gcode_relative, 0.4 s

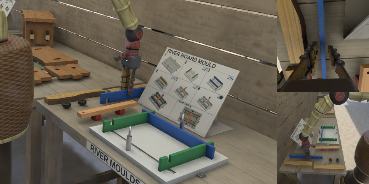R 690 -61 887, -1 0 -100, -8 -100 0, 28. Base. Camera -473 -1311 1464, 67 67 -32, 73 -67 10

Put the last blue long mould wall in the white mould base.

G91 G1 X0.2 Y0.5 Z-2.0 A0.0 B0.0 C0.0 S12.8
